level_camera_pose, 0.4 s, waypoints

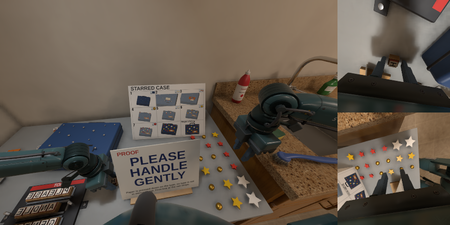R 244 354 230, 0 100 0, 15 0 -99, 35. L -230 523 205, 20 98 6, -29 0 96, 42. Base. Camera 548, 0 62 78, 100 0 0
R561589308500600500515500401035 L443631301520598506471500596042 B500500500

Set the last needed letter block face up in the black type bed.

L443631301520598506471500596002
